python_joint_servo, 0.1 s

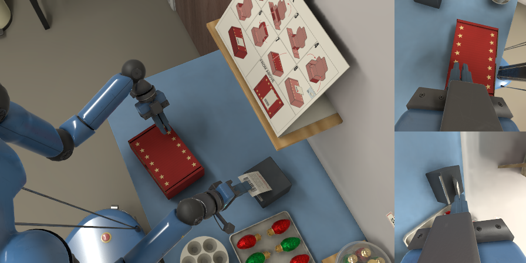R joints -13 -5 106 -11 -42 -77, 587 -127 151, 86 7 -50, 50 4 87, 0. L joints 17 5 99 41 -107 -87, 468 184 119, 8 -64 -77, -99 -13 0, 8. Torso joints 740. Base. Camera 289 -461 1479, 18 39 -90, 88 -48 -3
right.servo_j([-0.229, -0.087, 1.847, -0.198, -0.729, -1.345])
right.gripper.move(0.000)
left.servo_j([0.290, 0.093, 1.733, 0.722, -1.869, -1.521])
left.gripper.move(0.008)
torso.move(0.740)
base.move(0.000, 0.000, 0.000)

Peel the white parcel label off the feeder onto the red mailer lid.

right.servo_j([-0.231, -0.089, 1.895, -0.190, -0.777, -1.356])
left.servo_j([0.289, 0.093, 1.731, 0.722, -1.868, -1.522])
left.gripper.move(0.009)
